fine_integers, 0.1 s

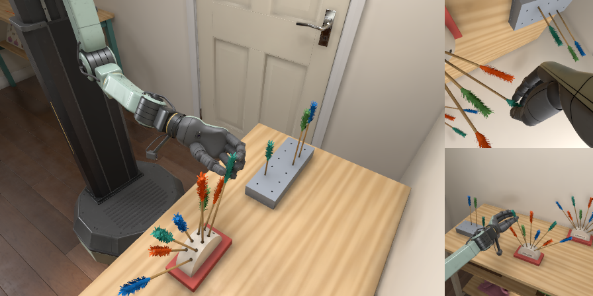R 714 -51 1000, 91 -39 13, 41 83 -39, 12, tips 19 40 149, 28 71 150, 5 72 150, -17 70 145. Base. Camera 1019 -400 1492, -50 54 -68, 74 68 1
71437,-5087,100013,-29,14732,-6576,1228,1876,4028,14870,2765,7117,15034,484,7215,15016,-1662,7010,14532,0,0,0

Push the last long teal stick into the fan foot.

71449,-5137,99998,-21,14752,-6572,1015,1874,4079,14870,2765,7117,15034,486,7208,15010,-1613,7061,14532,13,0,0
